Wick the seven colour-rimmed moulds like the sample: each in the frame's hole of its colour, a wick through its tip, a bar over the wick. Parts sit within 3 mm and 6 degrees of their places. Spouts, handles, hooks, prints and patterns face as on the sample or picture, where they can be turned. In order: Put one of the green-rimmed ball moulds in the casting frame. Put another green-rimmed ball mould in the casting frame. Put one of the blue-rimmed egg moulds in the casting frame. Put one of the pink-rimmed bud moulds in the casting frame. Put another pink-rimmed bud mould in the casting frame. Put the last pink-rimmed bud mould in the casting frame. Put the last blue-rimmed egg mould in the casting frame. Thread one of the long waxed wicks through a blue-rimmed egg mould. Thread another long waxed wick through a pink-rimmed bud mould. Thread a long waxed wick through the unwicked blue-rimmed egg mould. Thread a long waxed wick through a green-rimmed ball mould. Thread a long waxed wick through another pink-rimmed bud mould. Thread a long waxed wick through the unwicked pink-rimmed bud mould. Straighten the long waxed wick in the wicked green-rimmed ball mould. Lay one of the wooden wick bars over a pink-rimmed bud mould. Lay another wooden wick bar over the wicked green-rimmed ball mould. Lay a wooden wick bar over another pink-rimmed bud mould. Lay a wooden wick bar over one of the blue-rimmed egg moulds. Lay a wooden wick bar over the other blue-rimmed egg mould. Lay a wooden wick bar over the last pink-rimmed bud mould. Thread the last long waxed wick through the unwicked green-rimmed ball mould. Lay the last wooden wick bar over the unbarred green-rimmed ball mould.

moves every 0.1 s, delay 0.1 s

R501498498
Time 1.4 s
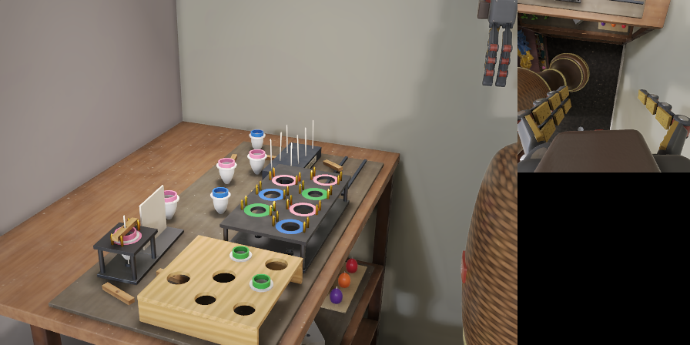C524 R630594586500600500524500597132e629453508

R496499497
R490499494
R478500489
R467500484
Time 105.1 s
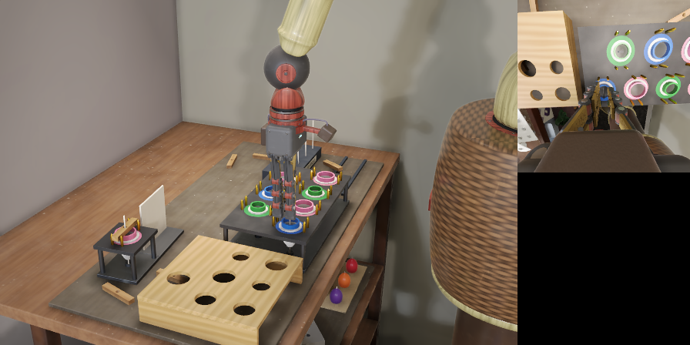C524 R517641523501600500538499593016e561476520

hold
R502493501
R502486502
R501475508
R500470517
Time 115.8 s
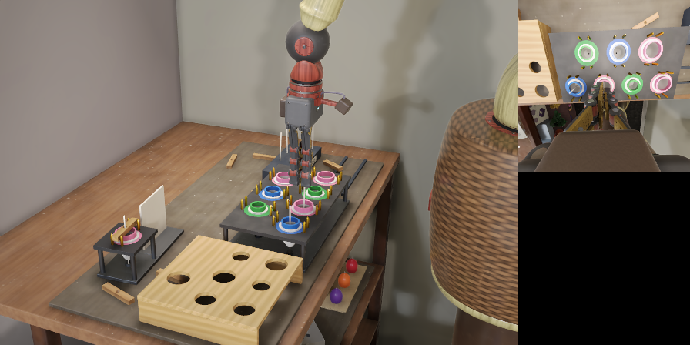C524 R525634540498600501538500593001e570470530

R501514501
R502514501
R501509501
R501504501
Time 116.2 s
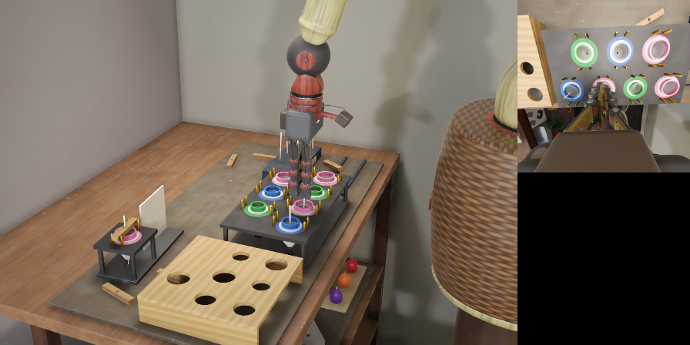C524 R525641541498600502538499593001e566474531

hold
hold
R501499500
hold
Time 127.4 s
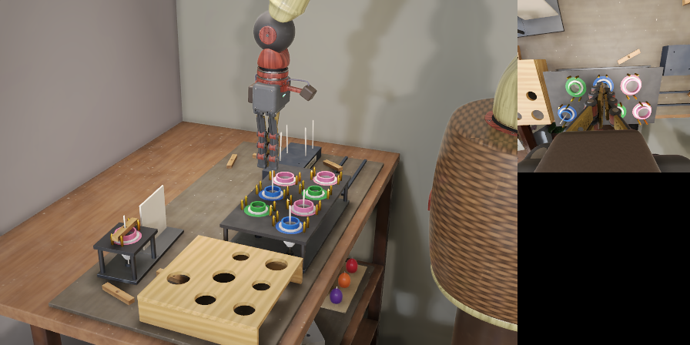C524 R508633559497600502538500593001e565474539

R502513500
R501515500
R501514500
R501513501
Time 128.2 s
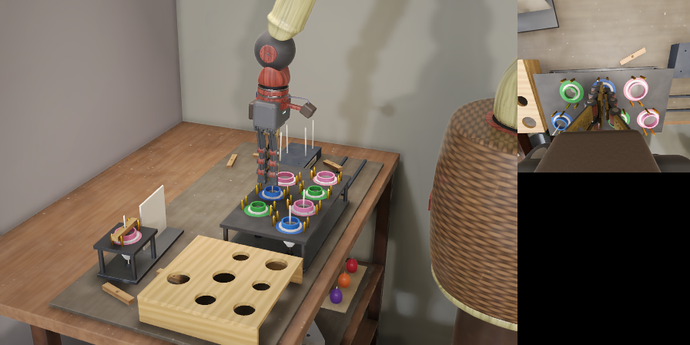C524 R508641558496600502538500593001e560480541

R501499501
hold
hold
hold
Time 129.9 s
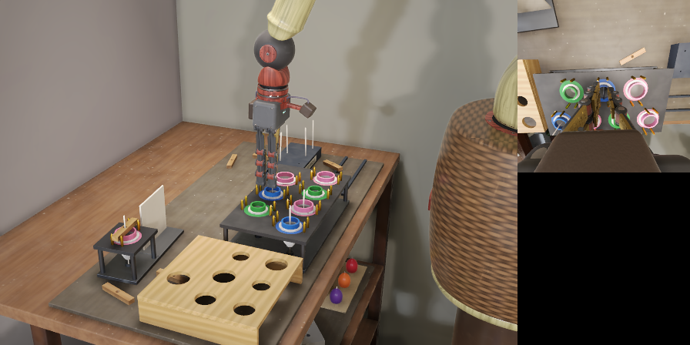C524 R508641558496600502538500593016e560480541

R502480505
R503471512
R503473526
R503484543500500499500
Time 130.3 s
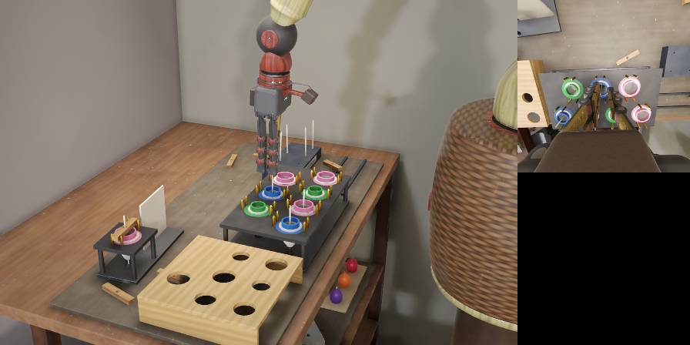C524 R509633561495600502538500593016e564475540

R504496554499500498500
R504499558
R505500557500500499500
R505498556
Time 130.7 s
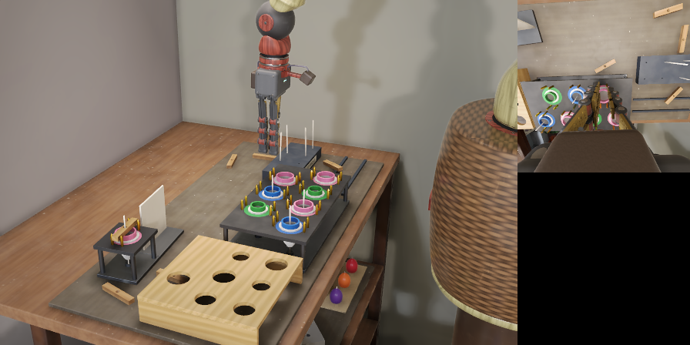C524 R510631583497600500538501593016e566476551

R505498556500500499500
R505498556
R504499556
R504499555501500499500
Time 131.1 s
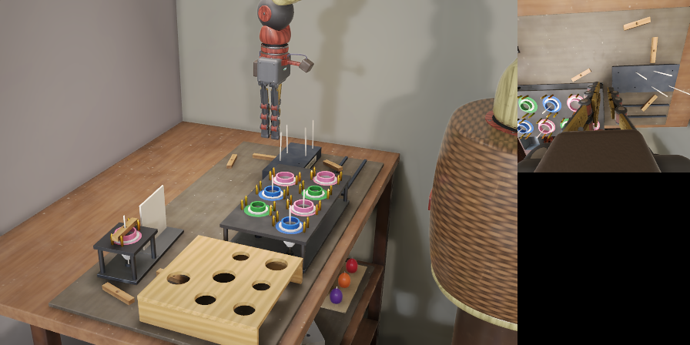C524 R511631606498600499538501593016e567481563

R504500551
R504502544501500499500
R503505531
R502508517
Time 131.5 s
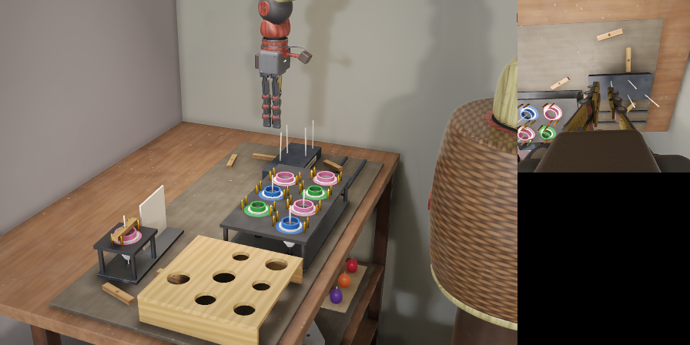C524 R512632626500600499538501593016e568487574

R501507506501500500500
hold
hold
hold
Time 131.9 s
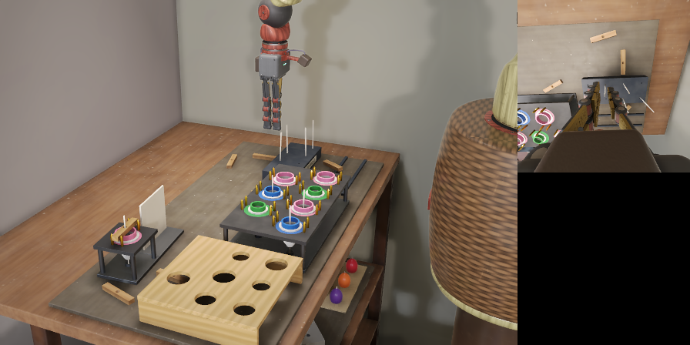C524 R512635629500600500538500593016e567491577

hold
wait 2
R500498497
hold
hold
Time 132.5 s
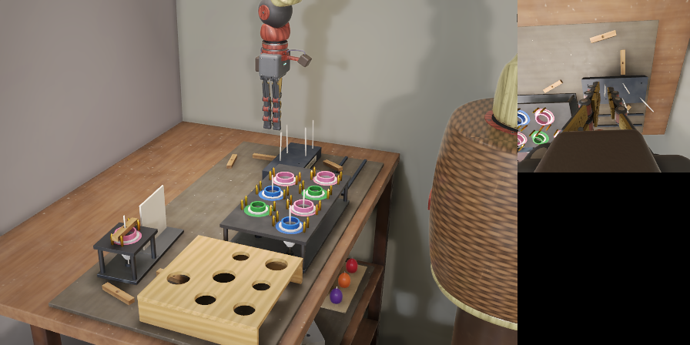C524 R512635629500600500538500593016e567491577

hold
hold
R500498499
hold
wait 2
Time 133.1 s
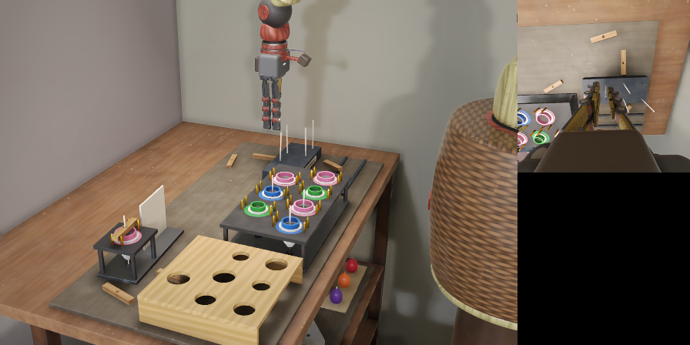C524 R512635629500600500538500593016e567491577

R505501498
R508505498
R509512498
R506516498
R504516498
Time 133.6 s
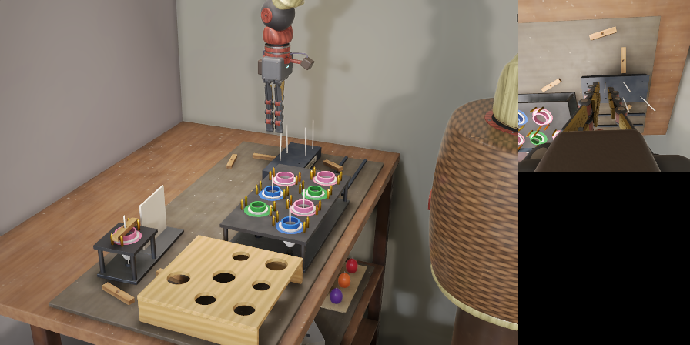C524 R514637629500600500538500593016e567492578

R502511499
R501505499
hold
hold
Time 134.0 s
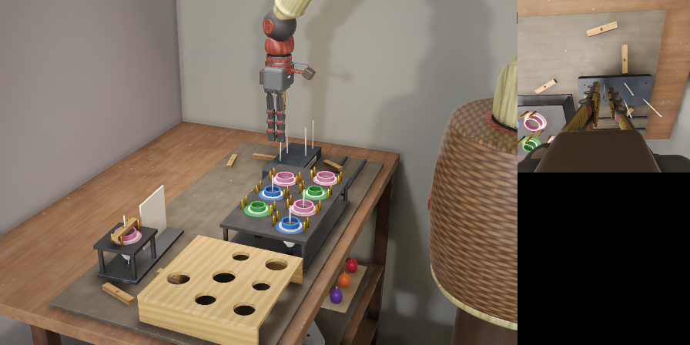C524 R515643629500600500538500593016e566495579

hold
R501498498500500500484
hold
hold
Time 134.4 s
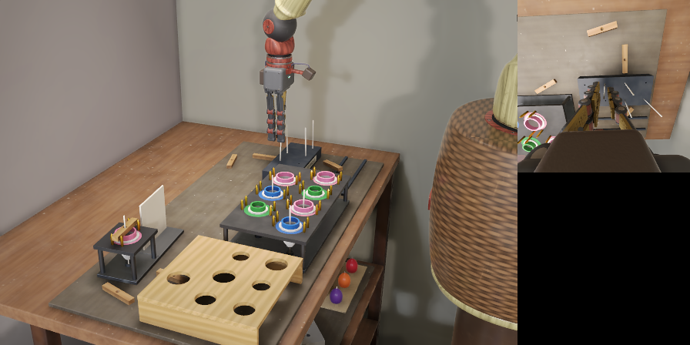C524 R515643629500600500538500593016e566495579

hold
hold
hold
hold
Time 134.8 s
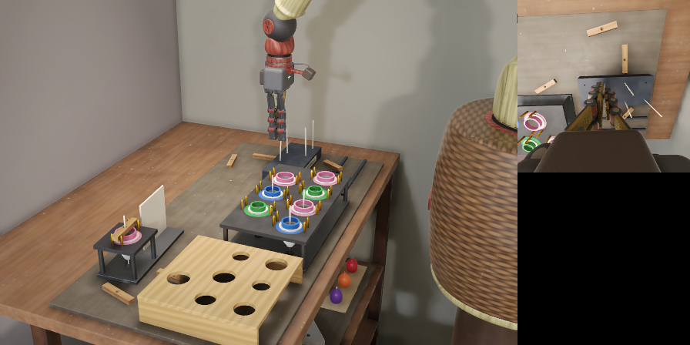C524 R515643629500600500538500593002e566495579

hold
hold
hold
R500497498
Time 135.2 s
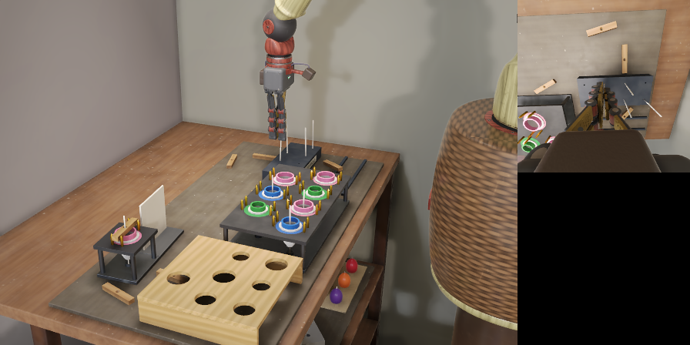C524 R515643629500600500538500593001e566495579

R500491498
R500483498
R501472496
R503465491
R508463477
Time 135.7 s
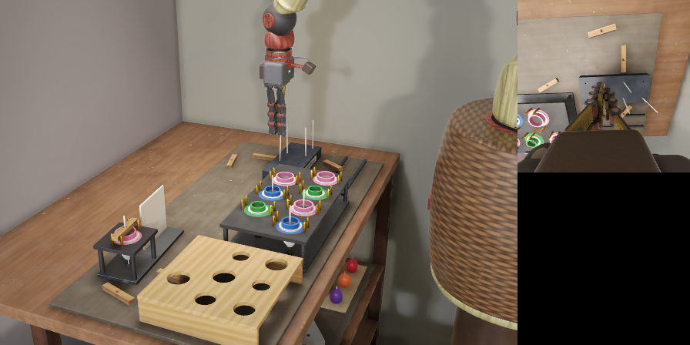C524 R515638629500600500538500593001e568491577

R512467463
R515475453
R516480450
R517484449
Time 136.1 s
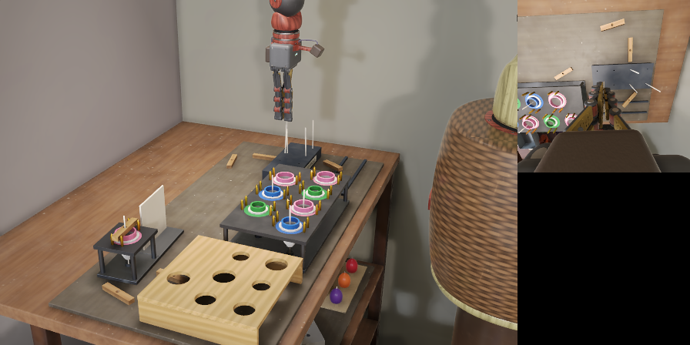C524 R519625616499600500538500593001e573478568

R517484449
R517485448
R517486448
R517488448
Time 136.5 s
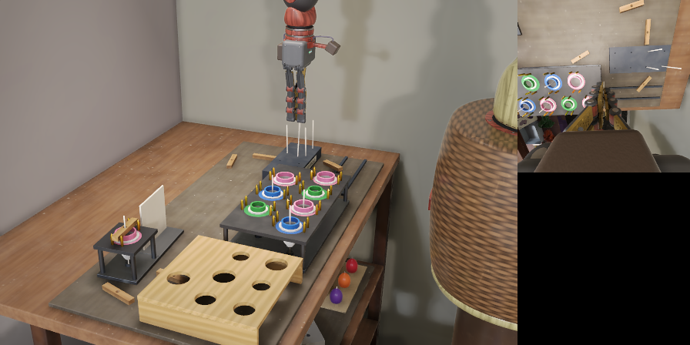C524 R526619595500600501538500593001e579467555

R517490449
R515494455
R512499462
R508505475
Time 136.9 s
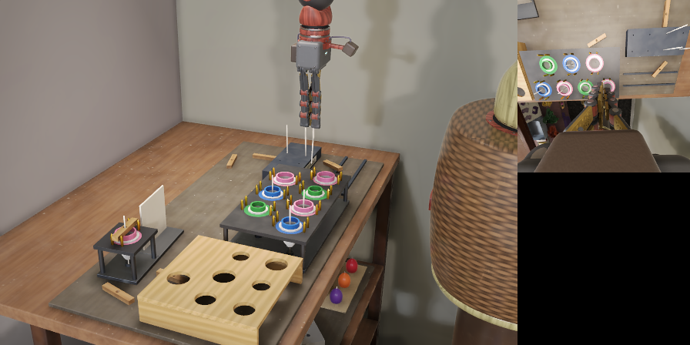C524 R532615575500600501538500593001e585460543

R505508487
R502506496
hold
hold
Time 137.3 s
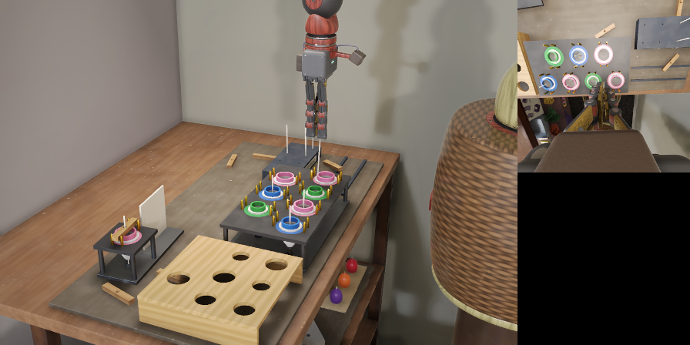C524 R534618568500600500538500593001e585461541

hold
R502498500
hold
R502499501
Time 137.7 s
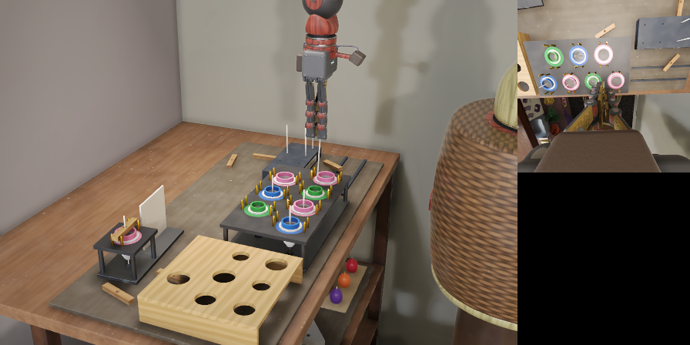C524 R534618568500600500538500593001e585460541

R502499502
hold
hold
hold
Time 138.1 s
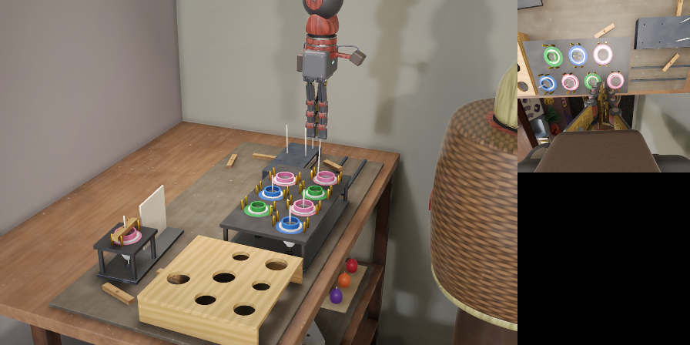C524 R535618569500600500538500593001e585461541

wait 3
R499500494
R497503486500500499500
R495509477
R494515474500500499500
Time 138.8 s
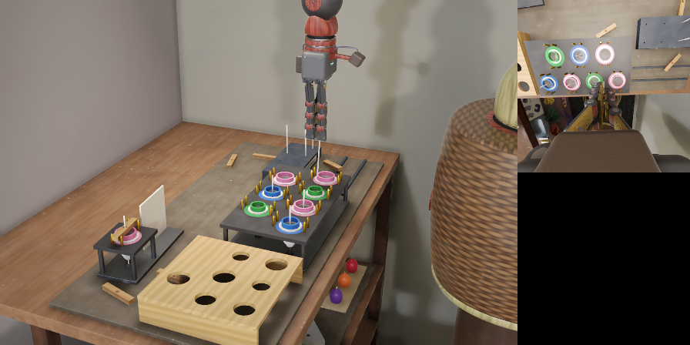C524 R534619566500600500538500593001e584461540

R496522481
R499525493
R502523500
R502518502
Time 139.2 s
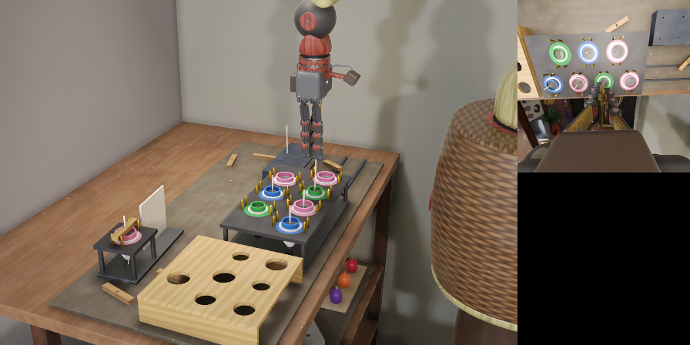C524 R532627559502600500538499593001e577466539

R501515501500500500500
R501515500
R503518499
R503521499
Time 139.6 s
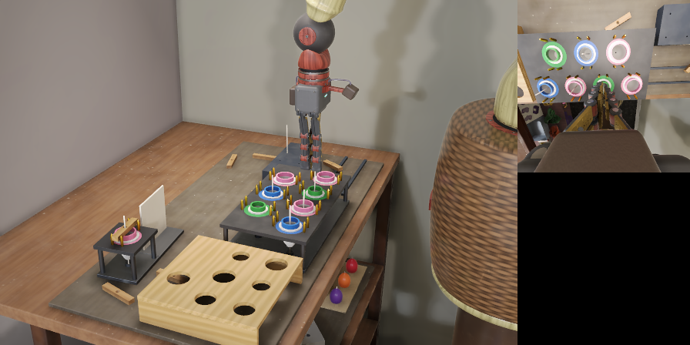C524 R532634559502600500538500593002e573470541

R504524499
R504523500
hold
R503504500
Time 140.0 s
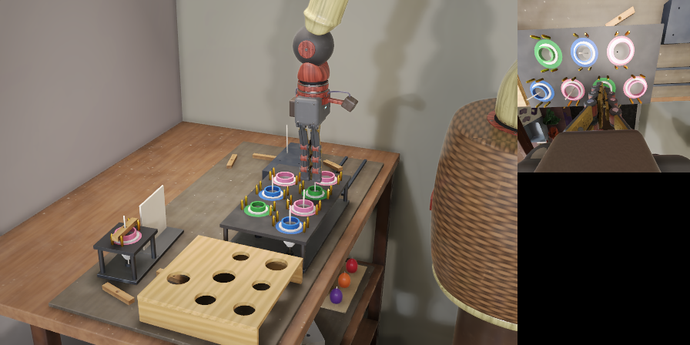C524 R532641559502600500538499593001e569475543

hold
hold
R501500500
R500502501
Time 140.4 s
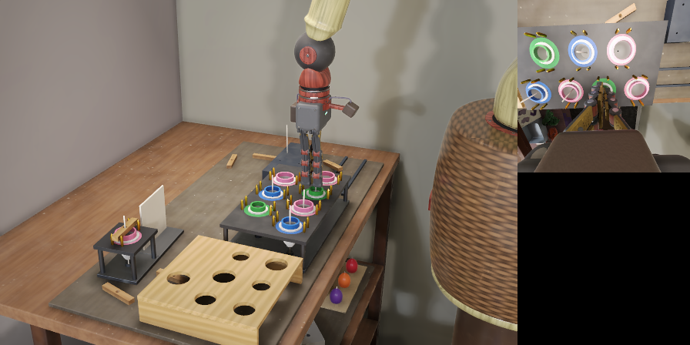C524 R532642559502600500538500593001e568476543

hold
hold
hold
R501501500
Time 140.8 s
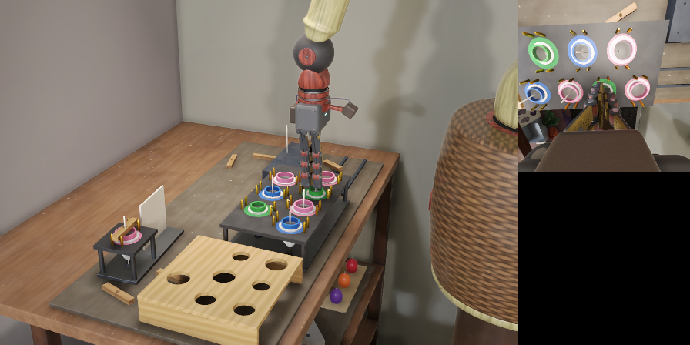C524 R532643559502600499538500593001e568477543

R501502500
R501502501
hold
hold
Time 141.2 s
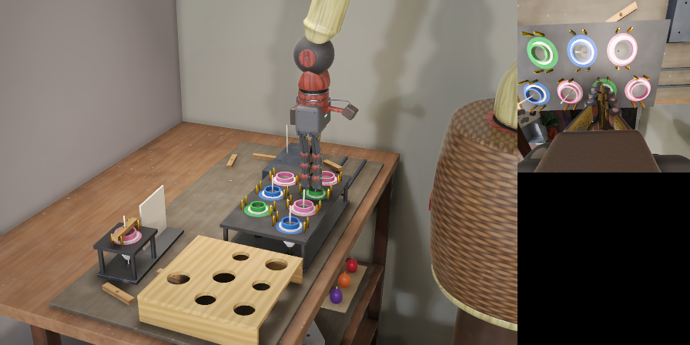C524 R532644559502600500538500593001e567477544

hold
R501501500
R501502500
R501502501
hold
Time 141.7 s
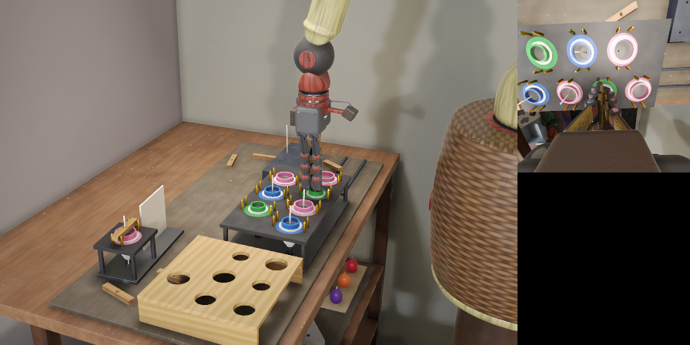C524 R532645559502600500538499593001e567478544

hold
R501499500500500500500
hold
hold
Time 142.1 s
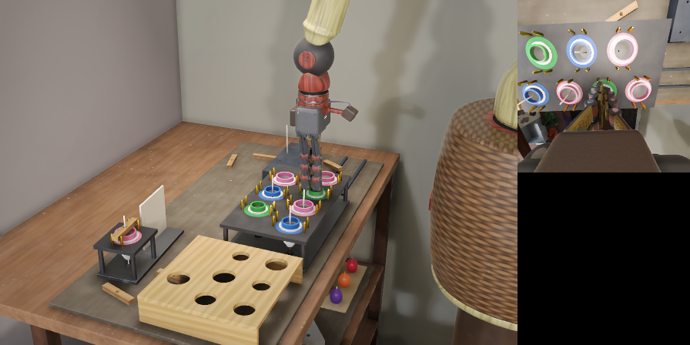C524 R532645559502600500538499593001e567478544

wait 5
R501498500500500500510
hold
hold
hold
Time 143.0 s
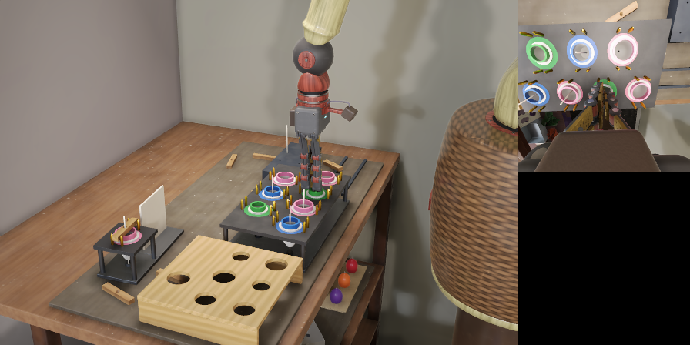C524 R532645559503600500537499593001e567478544

hold
hold
R502500500
R502496500
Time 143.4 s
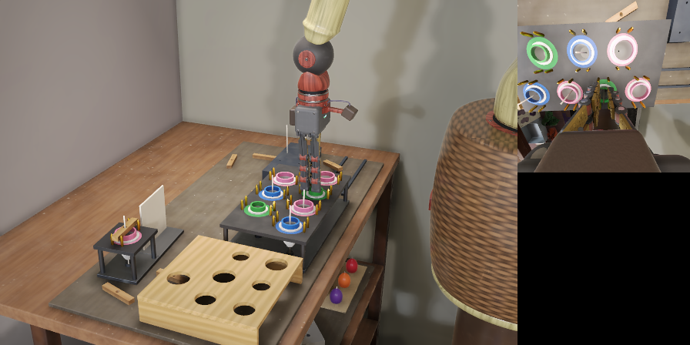C524 R532644559502600500538499593016e567477544

R502490501500500501500
R501479503
R501467505
R501467517
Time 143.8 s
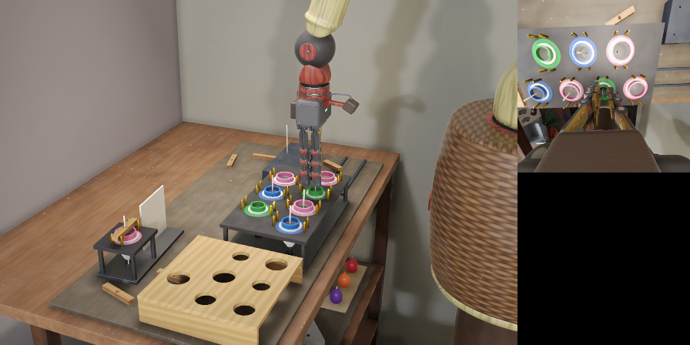C524 R532639559502600500537500593016e570475543

R500476535
R500488550
R498495557
R499498558
